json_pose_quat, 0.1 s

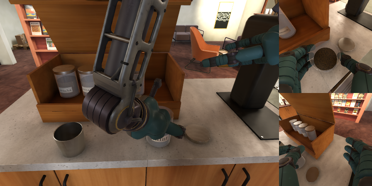R 696 -145 309, 73 52 -44, 57 -82 -4, 168, tips 0 -102 232, 37 94 235, 0 94 235, -37 94 235. L 598 101 87, 61 -44 -65, -61 -79 -4, 95, tips 0 63 232, 37 -52 234, 0 -60 234, -37 -60 235. Camera 147 214 487, 86 -6 -51, -7 -100 0
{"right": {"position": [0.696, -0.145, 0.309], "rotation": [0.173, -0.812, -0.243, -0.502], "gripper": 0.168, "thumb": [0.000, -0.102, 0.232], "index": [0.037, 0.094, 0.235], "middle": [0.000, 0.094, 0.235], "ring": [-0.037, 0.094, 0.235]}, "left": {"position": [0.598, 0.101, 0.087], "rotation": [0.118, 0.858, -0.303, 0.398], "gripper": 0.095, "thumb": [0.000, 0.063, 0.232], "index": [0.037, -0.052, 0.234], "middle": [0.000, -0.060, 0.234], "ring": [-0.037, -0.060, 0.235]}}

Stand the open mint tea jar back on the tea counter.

{"right": {"position": [0.683, -0.135, 0.277], "rotation": [0.143, -0.852, -0.268, -0.425], "gripper": 0.151, "thumb": [0.000, -0.094, 0.232], "index": [0.037, 0.083, 0.235], "middle": [0.000, 0.083, 0.235], "ring": [-0.037, 0.083, 0.235]}, "left": {"gripper": 0.124, "thumb": [0.000, 0.080, 0.232], "index": [0.037, -0.075, 0.235], "middle": [0.000, -0.077, 0.234], "ring": [-0.037, -0.077, 0.235]}}
